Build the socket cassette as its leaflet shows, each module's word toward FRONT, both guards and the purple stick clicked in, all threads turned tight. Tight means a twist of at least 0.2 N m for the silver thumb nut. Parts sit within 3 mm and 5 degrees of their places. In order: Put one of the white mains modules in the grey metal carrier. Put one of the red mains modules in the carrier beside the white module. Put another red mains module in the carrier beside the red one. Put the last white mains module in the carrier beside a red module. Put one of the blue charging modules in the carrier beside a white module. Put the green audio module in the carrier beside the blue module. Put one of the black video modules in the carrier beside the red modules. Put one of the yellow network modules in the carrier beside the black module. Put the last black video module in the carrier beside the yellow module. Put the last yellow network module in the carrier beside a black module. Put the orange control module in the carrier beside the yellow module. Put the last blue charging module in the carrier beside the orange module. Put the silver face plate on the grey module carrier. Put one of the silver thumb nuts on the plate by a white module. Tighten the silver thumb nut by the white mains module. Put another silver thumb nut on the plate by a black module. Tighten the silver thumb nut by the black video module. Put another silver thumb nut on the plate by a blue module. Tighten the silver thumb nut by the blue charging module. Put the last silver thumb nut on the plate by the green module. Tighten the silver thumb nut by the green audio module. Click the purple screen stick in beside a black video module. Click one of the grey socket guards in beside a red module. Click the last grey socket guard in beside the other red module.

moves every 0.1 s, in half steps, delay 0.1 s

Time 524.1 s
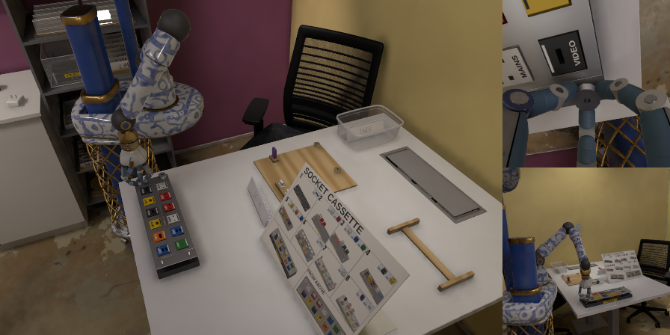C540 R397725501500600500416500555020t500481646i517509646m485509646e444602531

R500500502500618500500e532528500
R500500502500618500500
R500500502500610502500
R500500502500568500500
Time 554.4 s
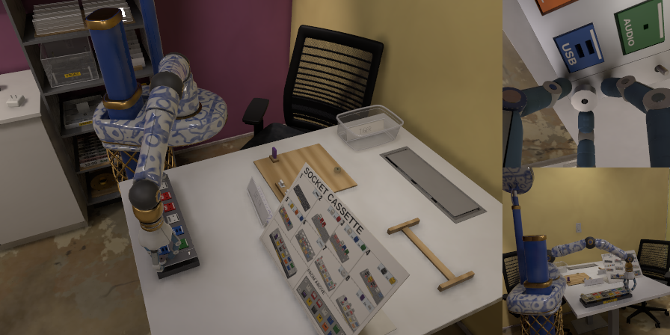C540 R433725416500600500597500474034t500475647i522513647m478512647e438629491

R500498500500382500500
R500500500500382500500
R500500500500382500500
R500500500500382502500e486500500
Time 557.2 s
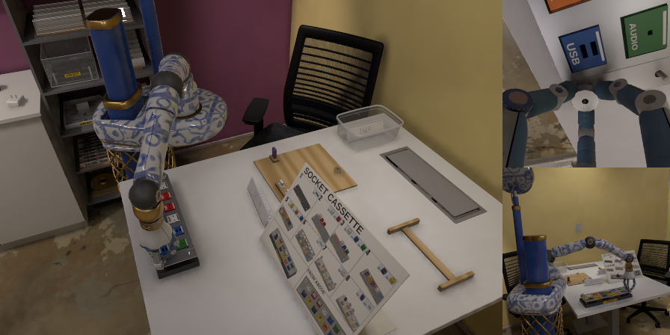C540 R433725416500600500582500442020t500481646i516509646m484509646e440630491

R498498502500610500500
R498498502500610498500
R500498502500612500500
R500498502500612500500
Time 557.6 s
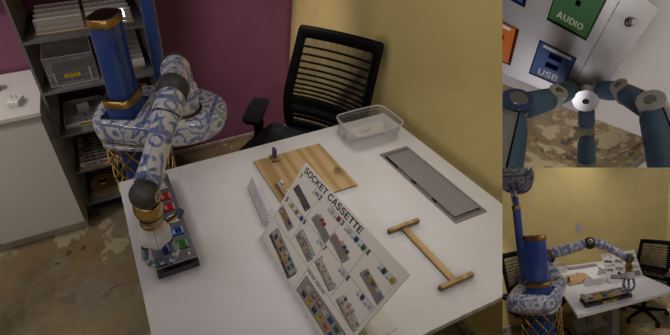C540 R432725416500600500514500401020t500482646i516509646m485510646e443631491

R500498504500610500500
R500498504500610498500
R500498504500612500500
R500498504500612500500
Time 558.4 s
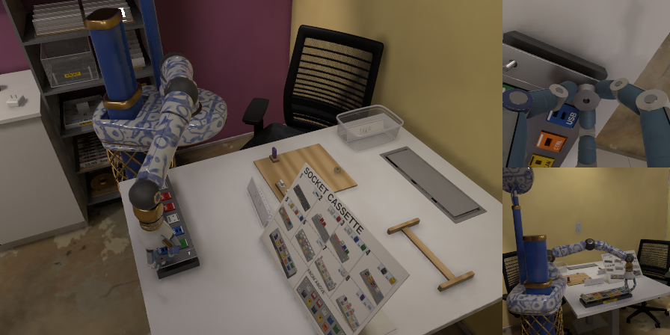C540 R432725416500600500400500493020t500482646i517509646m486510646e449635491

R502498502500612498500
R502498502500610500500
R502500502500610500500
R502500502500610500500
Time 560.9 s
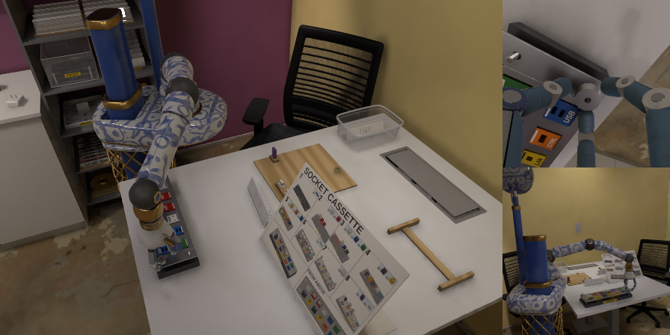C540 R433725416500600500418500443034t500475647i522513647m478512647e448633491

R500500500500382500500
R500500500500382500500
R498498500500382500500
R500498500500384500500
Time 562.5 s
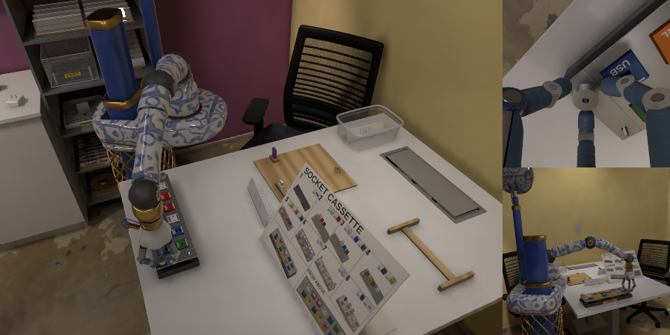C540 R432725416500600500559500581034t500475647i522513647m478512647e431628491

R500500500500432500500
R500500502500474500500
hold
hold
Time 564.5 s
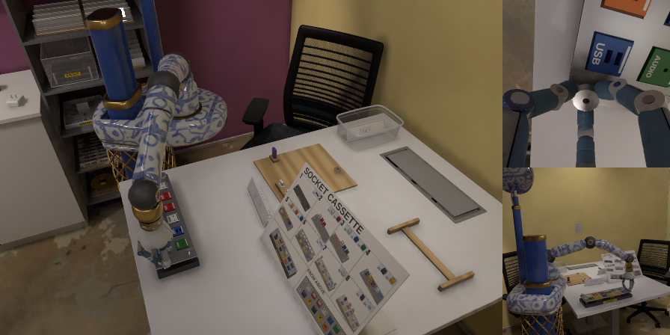C540 R432725416500600500599500490020t500482647i515509647m484508646e438629491

R500498502500610500500
R502500500500610500500
R502500502500610500500
R502498502500612498500
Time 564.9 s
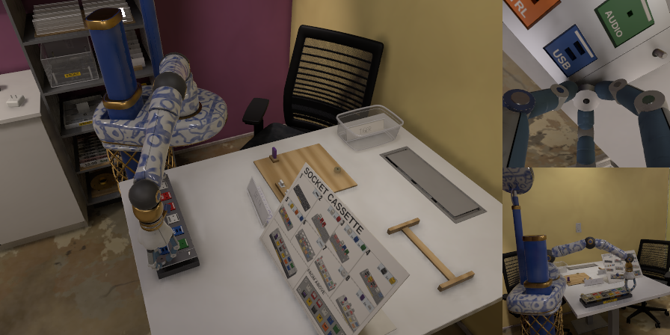C540 R432725416500600500560500420020t500482646i515509647m484509646e442631491

R502500502500610498500i487491493
R502500500500612500500
R502498500500610500500
R502498500500610500500
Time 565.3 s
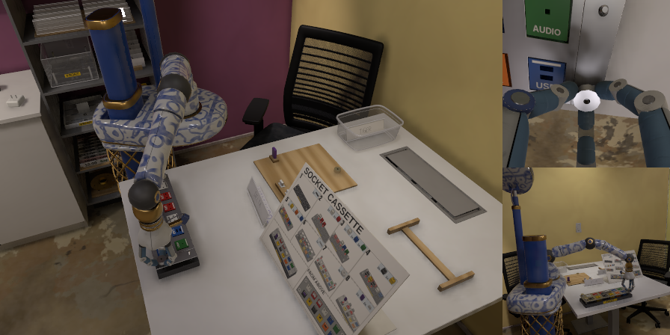C540 R432725416500600500483500402020t500482646i515509647m484509646e445632491

R500500502498610500500
R502500502498612500500
R500498500500610500500
R500498500500608500500
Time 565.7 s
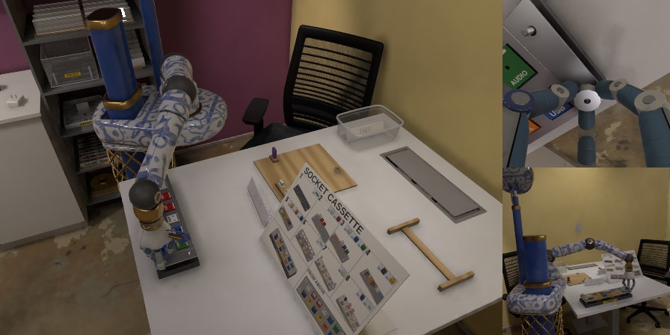C540 R432725416500600500416500446020t500482646i516509647m484510646e448634491

R500500500500610500500e516514502
R500500500500612500500
R500500500500610500500
R500500500498612500500
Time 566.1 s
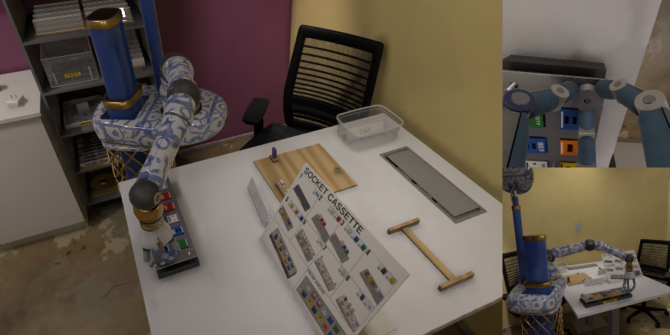C540 R433725416500600500403500524020t500482646i516509647m485510646e451637491

R500500502500610500500
R500500502500612500500
R500500502500612500500
R500500502500602500500
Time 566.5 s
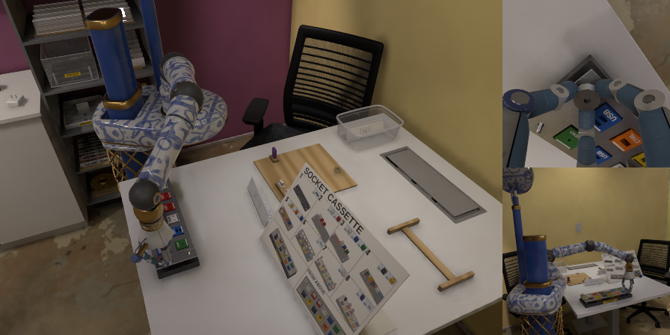C540 R433725416500600500451500587020t500482646i517509647m485509646e453638492

R500500500500566500500
hold
Rt500509496i487493493m509495495
Rt500508497i489494495m507496497
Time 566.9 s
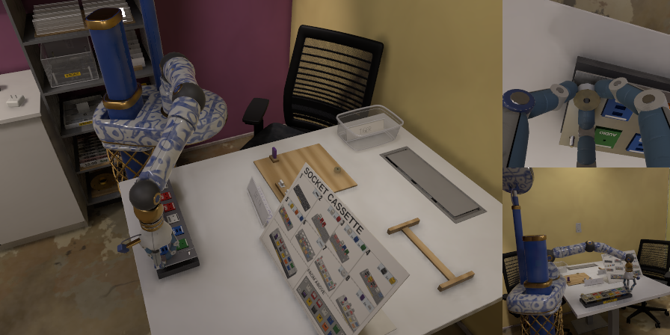C540 R433725416500600500488500599020t500482646i517508647m485509646e453639492

Rt500506498i492495496m505497498
R500500502500498500500t500502499i497498499m502499499
R500500502500492500500t500500499i501500500m500500499e504504500
R500500500500466500500t500499500i501501500m499501500e502502502
R500500500500436500500t500499500i502501500m499501500
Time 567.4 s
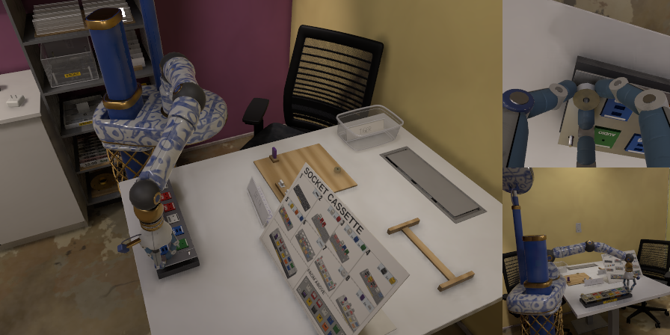C540 R432725416500600500482500598023t500480647i518509647m483509646e453639492

R500498500500410500500t500498500i502501500m498502500
R500498500500392500500t500495500i505502500m496503500
R500500500500384500500i504503499
R498500500500384500500
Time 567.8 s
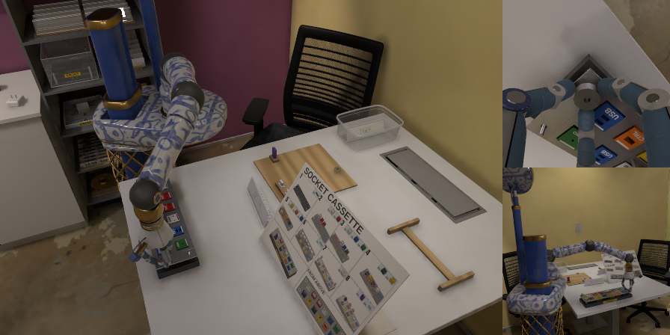C540 R433725416500600500423500564030t500477647i521511647m481511646e451637492

R500498500500382500500i501501500m498501501
R500498500500382500500e492494499
R500498500500382502500i499500500
R500500500500384502500
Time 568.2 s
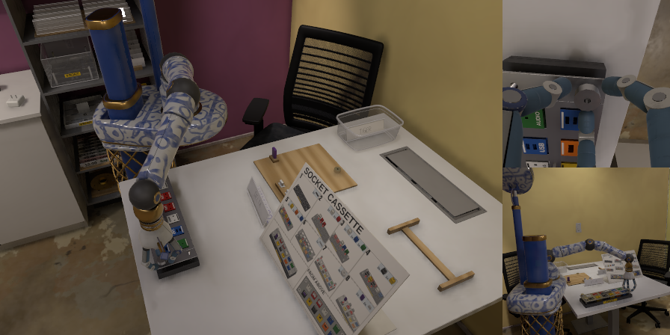C540 R432725416500600500402500483035t500475647i523513647m478513647e449635491

R498500500500384500500
R500500500502384500500
R500498500502382500500
R500498500500382500500
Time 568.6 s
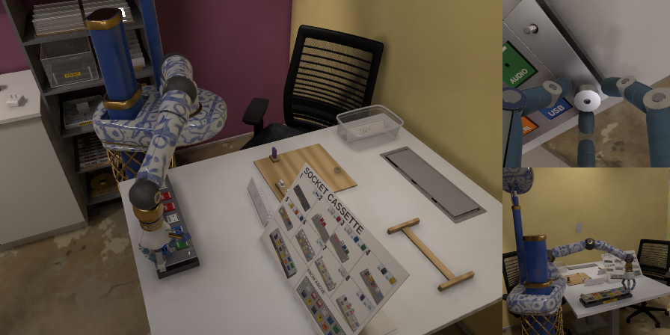C540 R433725416500600500449500414035t500475647i522513647m478513647e446633491

R500500500500382500500
R500500500500382500500
R500498500500382500500
R500498500500382500500
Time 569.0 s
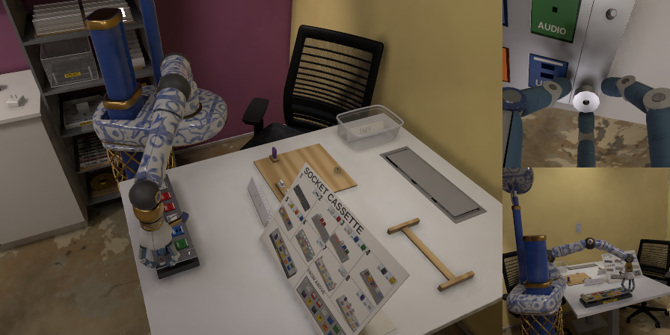C540 R433725416500600500533500406035t500475647i522513647m478513647e442630491

R500500500500382502500e490496499
R500500500500384502500
R500500502500382500500
R500498500500384500500
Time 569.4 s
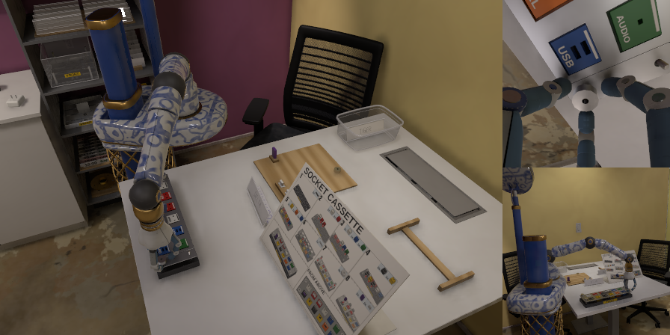C540 R433725416500600500593500464035t500475647i522513647m478513647e438629491

R500498500500384502500
R502500500500384502500
R500500500500382500500
R500498500500382500500
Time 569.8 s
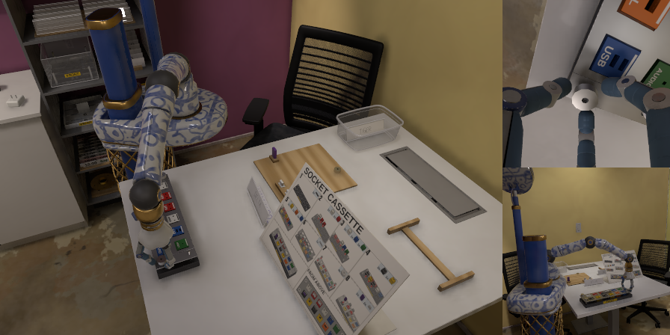C540 R433725416500600500588500548035t500475647i522513647m478513647e434628491

R500498500500382500500
R500500500500392502500
R500500500500432500500
R500500500500474500500
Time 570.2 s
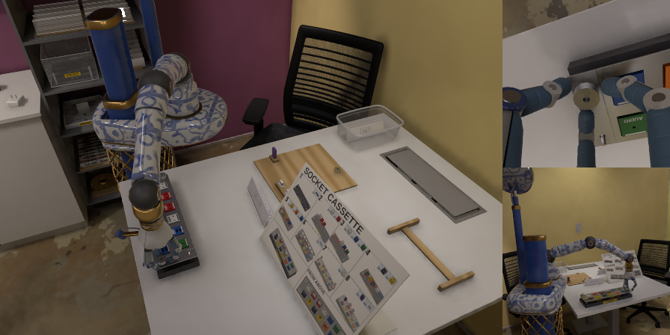C540 R433725416500600500526500597035t500475647i522513647m478513647e430628490

hold
hold
R500500502500502500500t500503500i498498500m503498500
R500500502500504500500t500505500i493496500m505497500
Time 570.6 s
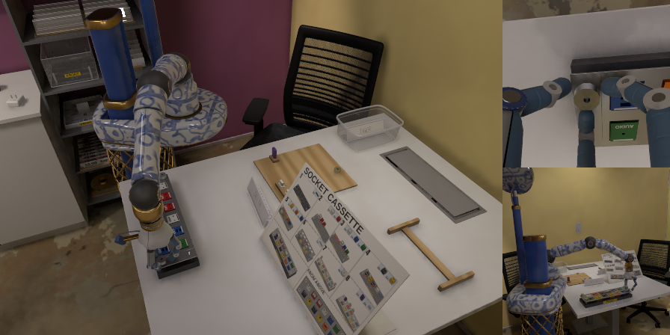C540 R433725416500600500521500598034t500475647i522513647m478513647e430628490

Rt500505500i496497500
R500500500500504500500t500505500i495497500m505497500
R500500500500504500500t500505500i499500500m505497500
R500500502500506500500t500502499i497498499m503498499
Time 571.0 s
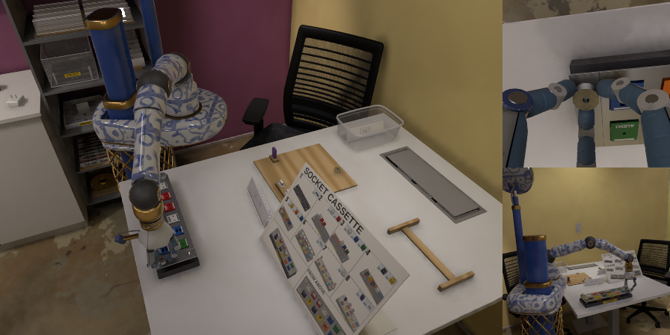C540 R433725416500600500524500597023t500480647i518510647m484510647e430628490

R500500502500522500500t500505497i492495496m506496496
R500500502500544500500t500508496i489494494m509495494
R500500500500572500500i490495495m508495495
R500498500500596500500
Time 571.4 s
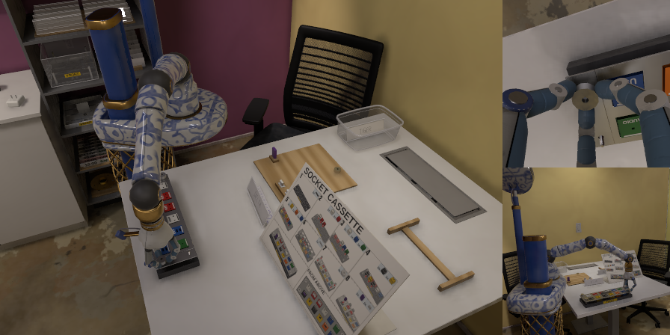C540 R433725417500600500554500584021t500480646i516509646m485509646e432628491

R500498500500608498500t500509496i490495495m508494495
R498498500500612498500t500510496i489494495m510493495e524504501
R498498502500612500500t500511495i488493494m511492494
R500498502500612500500i488492494
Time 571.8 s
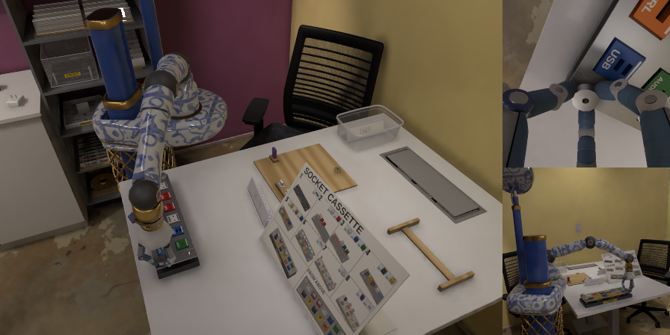C540 R433725416500600500598500519020t500481646i515510646m485509646e437629491

R500500502500610500500
R500498502500610500500i489492494
R500498502500610498500
R500500502500610498500
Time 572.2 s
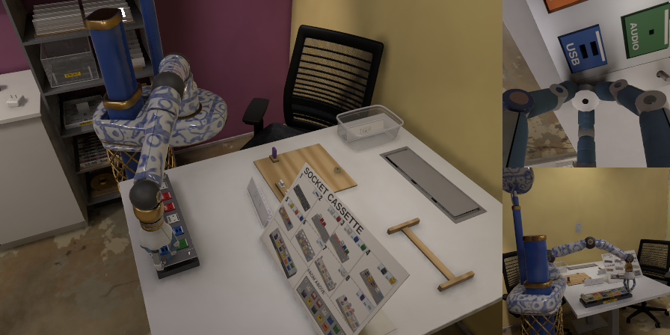C540 R433725416500600500581500442020t500481646i515510646m485509646e440630491

R500498502500610500500
R500498504500612500500
R500500504500612498500
R500500502500612498500
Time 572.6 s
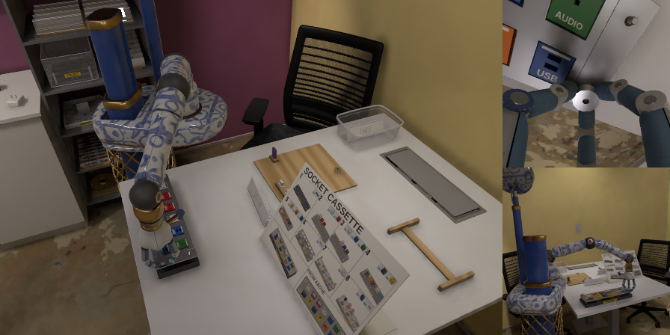C540 R432726416500600500513500401020t500482646i515510646m485510646e444631491

R500498502500608500500t500509496i489490494m512491493
R502498502500610500500
R502500502500610500500
R502500502500612498500
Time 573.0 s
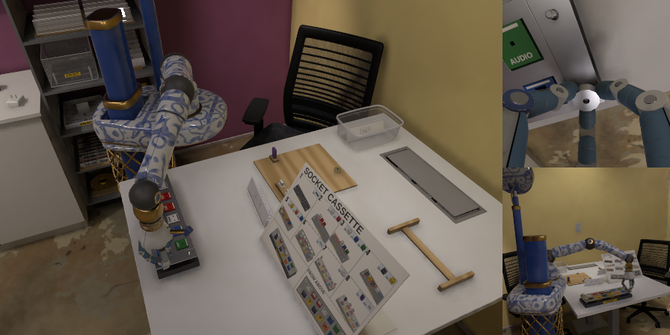C540 R432726416500600500437500422020t500482646i516510646m485510646e447633491

R502500502500612498500
R502500502500612500500e520514501
R502500502500608500500i487491493m510490494
R502500502500610500500
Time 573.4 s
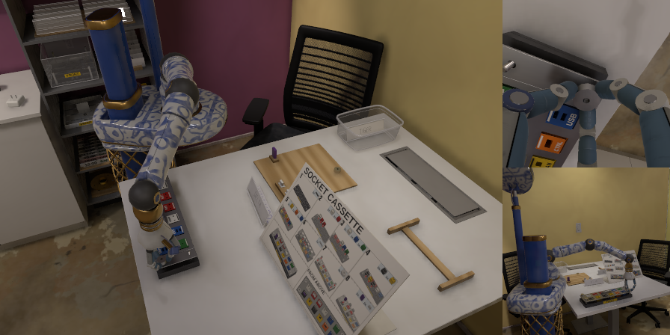C540 R432726416500600500400500493020t500482646i516509646m486510646e450636491

R502500502500612500500
R502500502500612500500
R502500500500610500500
R502500500500610500500
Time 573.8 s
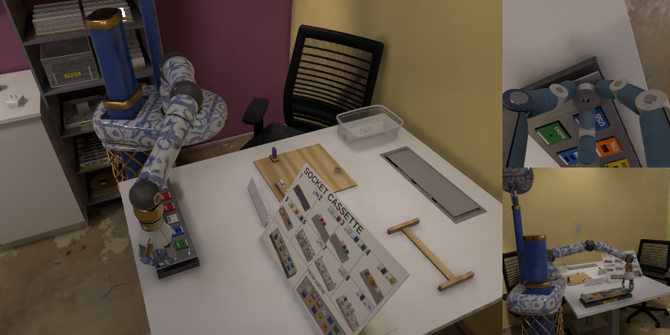C540 R432726416500600500427500568020t500481646i516509646m486509646e452638492

R502500500500610500500
R500500500500602500500
R500500500500564500500i487492493m509491495
hold
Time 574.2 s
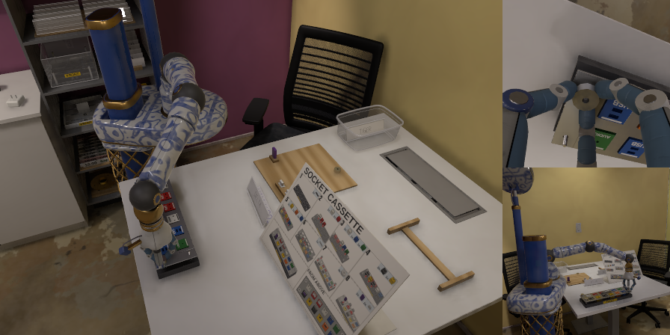C540 R432726416500600500486500599020t500481646i516509646m486509646e453639492

R500500500500504500500t500509496i489494494m506492496
Rt500507497i491495496m505493497
hold
Rt500506498i494496497m504495498
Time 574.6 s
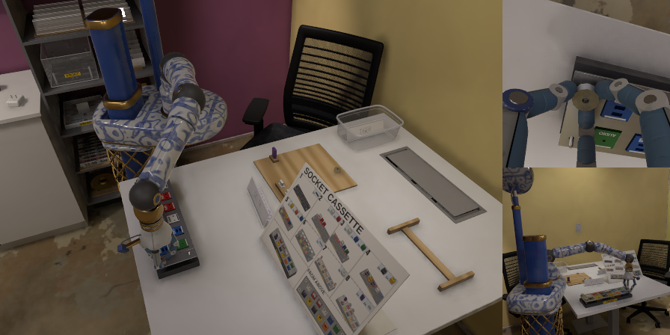C540 R432726416500600500488500599020t500481646i516509646m485509646e453639492

R500500500500496500500t500502499i498498499m502498499
R500500500500490500500t500499500i501500500m500501500e504504501
R500500500500466500500i501500500m499501500e504502503
R500500500500438500500t500498500i502501500m499501500
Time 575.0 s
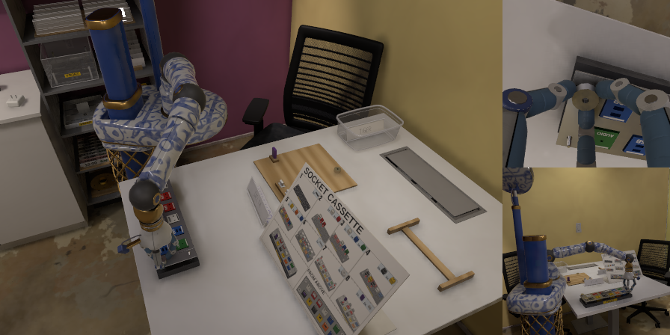C540 R432726416500600500477500597024t500479647i517510647m484510647e453640492

R500500500500412500500t500498500i502501500m498501500
R500498500500394500500t500496500i504502500m497502500
R500498500500386500500t500498500i503501500
R500500500500384500500t500498500i502501500m496502500
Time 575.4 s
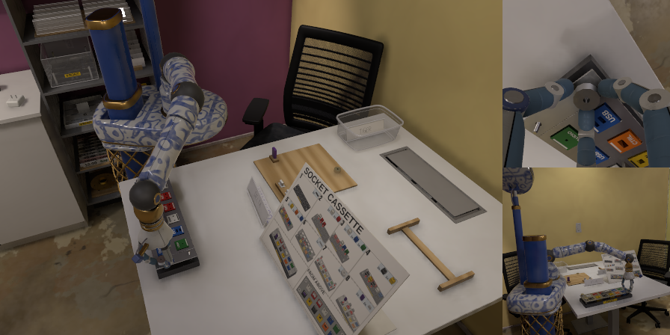C540 R432726416500600500417500556030t500476647i521512647m481511647e451637492

R502500500500386500500i501501500
R500500500500386500500
R500500500500384500500e492492501
R500498500500386500500
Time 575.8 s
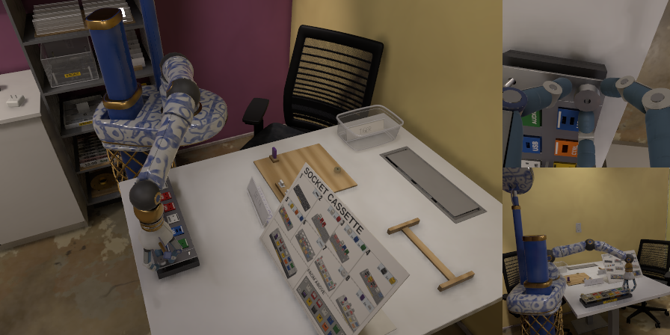C540 R432726416500600500403500475033t500475647i521513647m479512647e449635491

R502498502500386500500
R500498500500386500500
R498500500502386502500
R500500500500384502500
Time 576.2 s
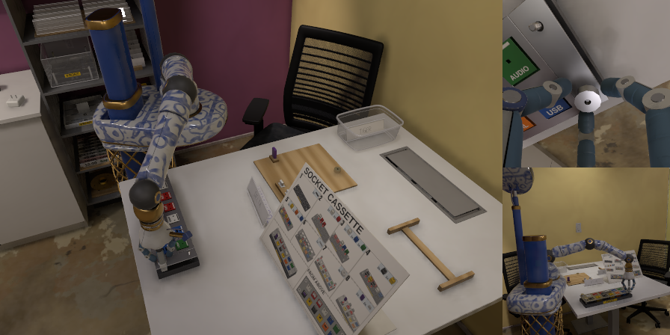C540 R433726416500600500454500411034t500475647i521513647m479512647e446633491

R500500500500384500500
R500498500502384500500
R498498500502386500500t500499500
R500500500500386500500e490494499
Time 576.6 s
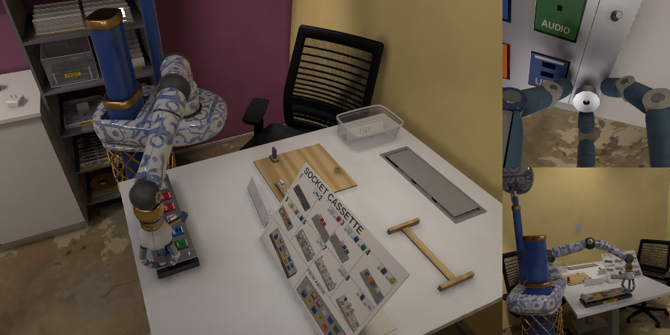C540 R433726416500600500537500407033t500475646i521513647m479512647e442631491

R500500500500386500500
R502500502500384502500
R500500500500386500500
R500498500500386500500
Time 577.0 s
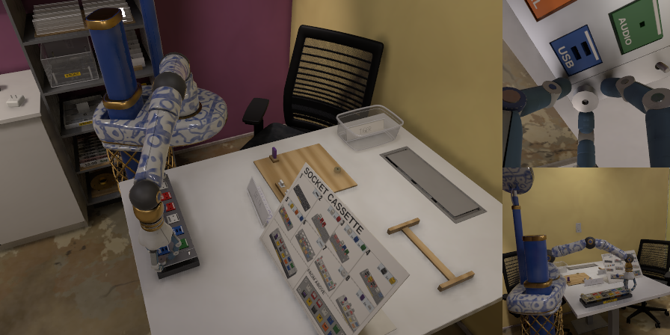C540 R433726417500600500594500466034t500474646i521513647m479512647e439630491

R500498500500384500500
R500498500500386502500
R500500500500386500500
R500500500500386500500
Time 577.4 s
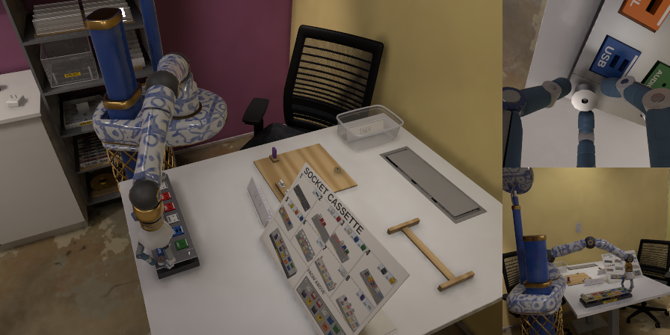C540 R433726416500600500587500549034t500474646i521513647m479512647e435629491

R500500500500386500500
R500500502500394502500
R500500500500432500500
hold
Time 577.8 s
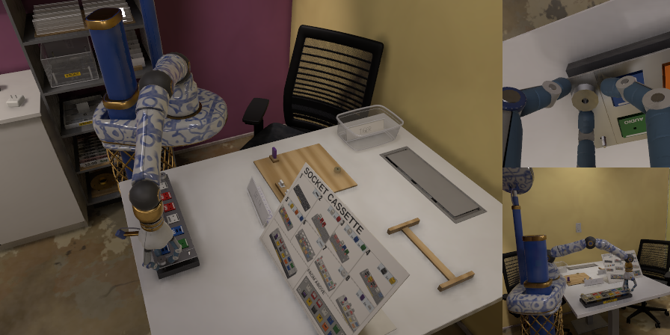C540 R433726417500600500534500594034t500474646i521513647m479512647e431629490

hold
hold
Rt500505500i496497500m504498500
R500498502500502500500t500510500
R500498502500504500500t500505500i496497500m504498500
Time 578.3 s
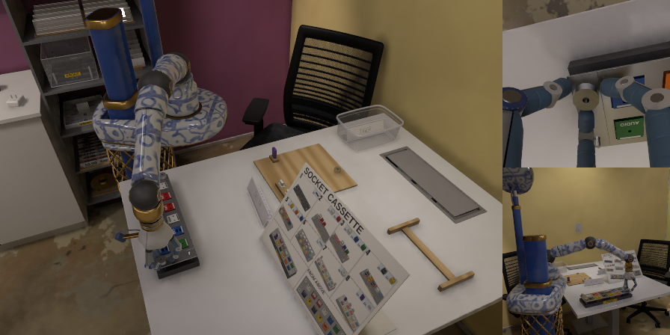C540 R433726417500600500533500594028t500478647i519511647m481511647e431628490

R500500500500504500500t500499500i495497500m504497500
R500500500500504500500t500499499m504497500
R500500500500508500500t500503499i499499499m501499499
R500500500500522500500t500512496i489494494m510494494
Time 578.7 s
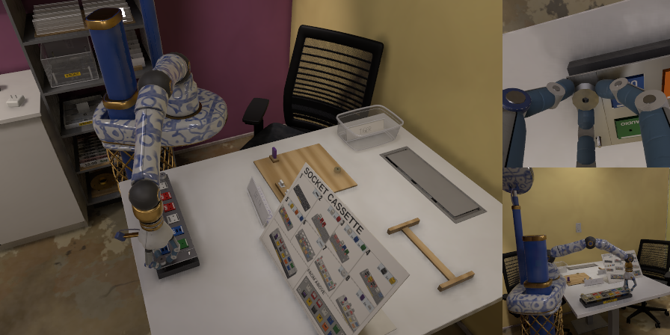C540 R433725417500600500537500593024t500478647i517509647m484509647e431628490

R500500500500542500500t500516494i483491490m515491491
R500500502500568500500t500517492i480490488m518489489
R500498502500588500500t500518491i478489486m521487487
R500498502500598500500t500520489i475488484m524486484
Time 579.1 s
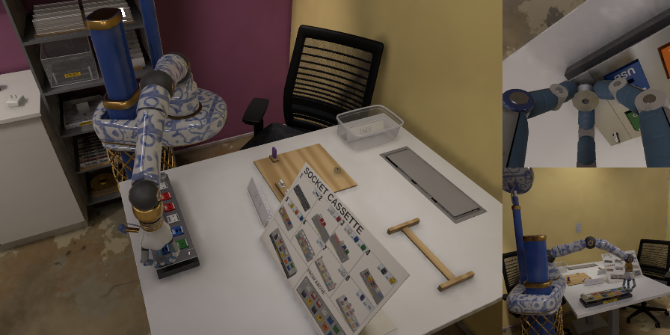C540 R432726416500600500575500566020t500481646i516508646m485509646e433628491

R500498502500598500500t500523487i473486481m527484481
R500498502500600500500t500525486i470485479m529483478e524504501
R500498500500600500500t500526485i469484477m531482476
R502498502500600500500i469485477
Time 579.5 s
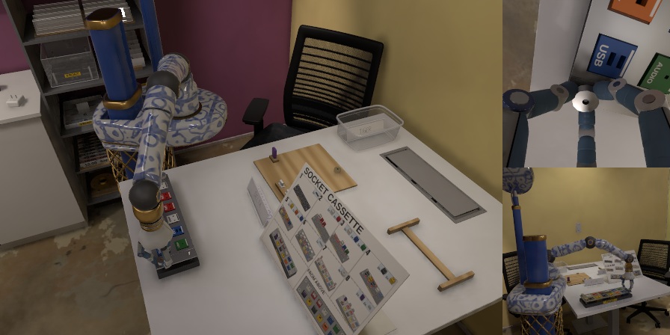C540 R432726416500600500600500499019t500483646i515508645m485510646e438629491

R502498502500598498500t500525485
R500498502500600498500
R500498502500600500500
R500498500500600500500
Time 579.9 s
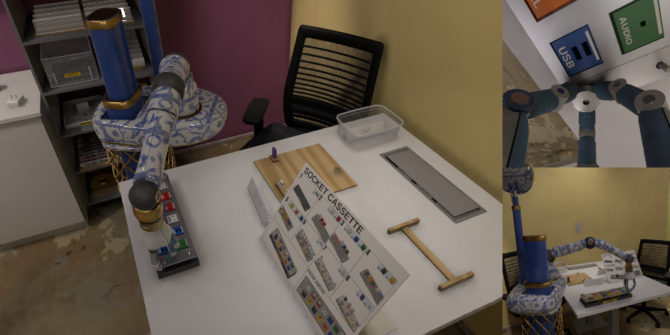C540 R432726416500600500574500432018t500483645i515508645m485510646e441630491

R500498500500598500500
R500498502500580500500
R500498502500564500500i468486477m530480476
R500498502500556500500
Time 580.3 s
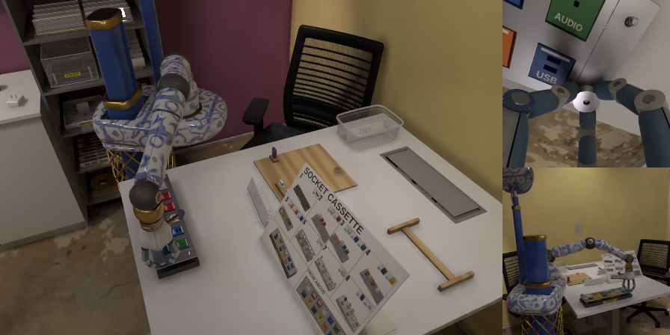C540 R432726416500600500522500402018t500483645i515508645m485511646e443631491

R500498502500554500500
R500498502500552500500
R500498502500554498500t500524486i467487477m529480477
R500498502500554500500
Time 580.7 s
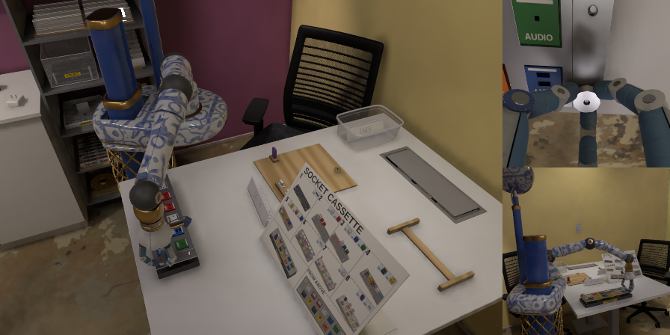C540 R433726416500600500482500402018t500484645i516507645m486512646e445632491

R500498502500554500500i466488477m529478476
R500498500500554500500
R498498500500552500500i464491476m527474475e512508502
R498498500500540500500
